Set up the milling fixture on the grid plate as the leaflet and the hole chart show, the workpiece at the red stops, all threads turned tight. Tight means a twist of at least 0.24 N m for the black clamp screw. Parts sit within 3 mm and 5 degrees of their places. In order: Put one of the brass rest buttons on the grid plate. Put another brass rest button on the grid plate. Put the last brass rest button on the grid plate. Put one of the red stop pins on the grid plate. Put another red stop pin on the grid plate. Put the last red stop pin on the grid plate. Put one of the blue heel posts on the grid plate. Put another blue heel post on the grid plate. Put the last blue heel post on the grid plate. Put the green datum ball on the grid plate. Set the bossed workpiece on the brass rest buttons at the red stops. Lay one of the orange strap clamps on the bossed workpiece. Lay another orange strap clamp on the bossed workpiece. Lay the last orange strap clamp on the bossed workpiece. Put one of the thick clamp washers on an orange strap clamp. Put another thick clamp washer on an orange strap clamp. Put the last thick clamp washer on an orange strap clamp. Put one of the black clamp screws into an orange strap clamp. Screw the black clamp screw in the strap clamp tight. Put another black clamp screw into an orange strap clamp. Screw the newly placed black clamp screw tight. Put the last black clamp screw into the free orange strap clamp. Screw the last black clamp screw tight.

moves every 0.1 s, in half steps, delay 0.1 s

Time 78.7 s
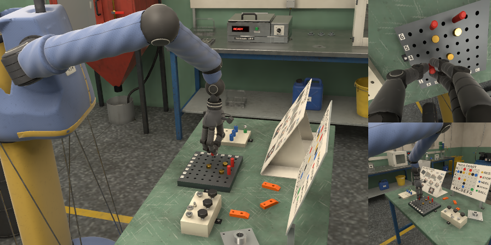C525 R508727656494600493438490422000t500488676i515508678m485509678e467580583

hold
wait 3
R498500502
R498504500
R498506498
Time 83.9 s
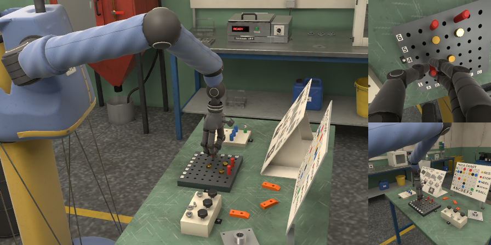C525 R508731655493599492439489422000t500489676i515507677m485508678e468583584

R497502505
R499508504
R498510502
R498508502
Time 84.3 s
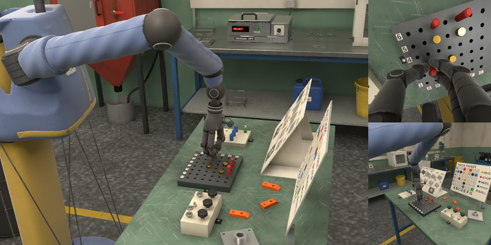C525 R508732655493599492439489422000t500489676i515507677m485508677e469584584

R498496502
hold
Rt500503499m500498499
hold
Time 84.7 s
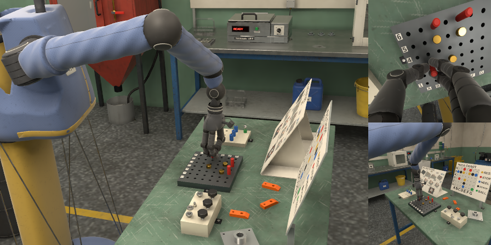C525 R508732655493599492439489422000t500489676i515507677m485508677e469584584

hold
hold
R498492500
R498488500
